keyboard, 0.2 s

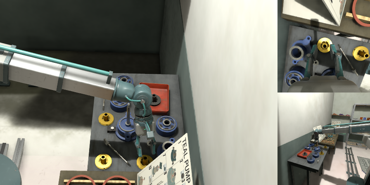R 78 1220 827, 11 92 -39, -97 0 -26, 39. Base. Camera 1252, 3 73 68, 100 -4 0

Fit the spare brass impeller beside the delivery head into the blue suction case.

> a1 f3 s2
